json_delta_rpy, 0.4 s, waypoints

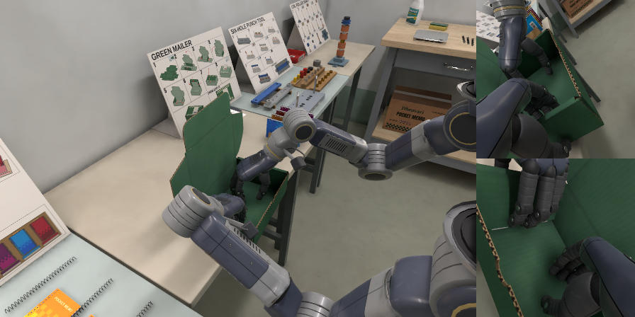R 505 -43 817, 1 0 -100, 77 64 0, 29, tips 15 25 124, 21 69 125, 4 69 125, -13 70 121, -28 72 109. L 478 91 827, 1 -14 -99, -11 98 -14, 41, tips 15 -22 124, 22 -77 125, 4 -79 125, -12 -79 122, -28 -77 109. Base. Camera 211 515 1402, 42 -69 -59, -86 -52 0

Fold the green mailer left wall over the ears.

{"right": {"position": {"x": -0.8, "y": -0.7, "z": -11.8}, "rotation": {"roll": -0.3, "pitch": 0.3, "yaw": 0.2}, "grip": 0.27, "thumb": {"thumb_x": 0.8, "thumb_y": 2.6, "thumb_z": 0.0}, "index": {"index_x": 0.7, "index_y": -1.0, "index_z": 0.0}, "middle": {"middle_x": 0.0, "middle_y": -0.2, "middle_z": 0.0}, "ring": {"ring_x": 0.0, "ring_y": 0.1, "ring_z": 0.0}, "little": {"little_x": -0.1, "little_y": 0.1, "little_z": 0.0}}, "left": {"position": {"x": 11.6, "y": 5.9, "z": -5.9}, "rotation": {"roll": 11.8, "pitch": 1.0, "yaw": -1.8}, "grip": 0.29, "thumb": {"thumb_x": 0.6, "thumb_y": -6.9, "thumb_z": -1.1}, "index": {"index_x": 0.0, "index_y": 6.0, "index_z": 0.0}, "middle": {"middle_x": -0.5, "middle_y": 5.2, "middle_z": -1.0}, "ring": {"ring_x": -0.1, "ring_y": 0.8, "ring_z": 0.0}, "little": {"little_x": 0.0, "little_y": 1.0, "little_z": 0.0}}, "base": {"forward": 0.0, "left": 0.1, "turn_left": 0.0}}
